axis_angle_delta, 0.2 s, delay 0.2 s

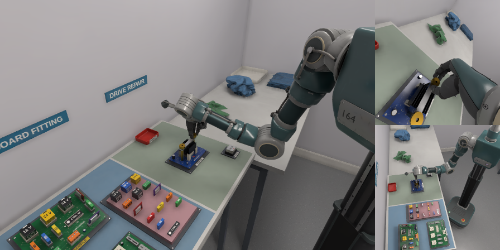R 309 -511 103, 0 1 -100, -63 -77 0, 19, tips 15 30 124, 23 64 125, 6 63 125, -10 40 62, -21 39 56. Base. Camera 542 304 681, -21 -82 -53, -97 24 1

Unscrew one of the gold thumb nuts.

position: -0.2 -0.2 0.0; rotation: 0.00 0.00 1.00 47.7; gripper: 0.4; thumb: 0.1 1.3 -0.3; index: -0.1 -0.6 -0.2; middle: 0.0 -0.6 -0.3; ring: 0.0 0.1 -0.5; little: 0.0 0.0 -0.3
base: 0.0 0.0 0.0
